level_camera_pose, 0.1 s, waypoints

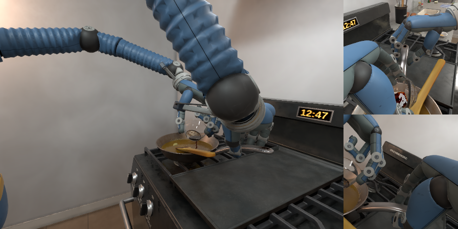R 212 209 525, 17 89 43, 61 -44 66, 26, tips 27 48 198, 37 98 199, 7 102 200, -22 103 194. L 85 185 643, -19 87 -46, -92 0 38, 77, tips 27 -22 198, 42 -124 200, 11 -126 199, -18 -68 90. Camera 325, 0 20 98, 100 2 0
R553552381517589543561456566026t500500500i500500500m500500500r500500500 L521546411481587454408500538077t500500500i500500500m500500500r500500500

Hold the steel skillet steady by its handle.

R553552381517589543561456566011t501508498i500499499m500497499r500498499 L522546412480580443406500533063t500490499i499504500m500506499
